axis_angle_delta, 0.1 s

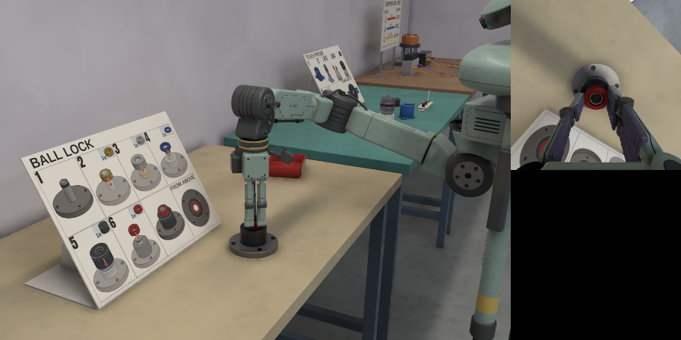R 513 453 941, 0 0 -100, -80 60 0, 38. Base. Camera -257 1260 1423, 65 -69 -32, -73 -69 0

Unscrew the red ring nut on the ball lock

position: 0.0 0.0 0.0; rotation: 0.00 0.00 1.00 26.4; gripper: 2.8
base: 0.0 0.0 0.0
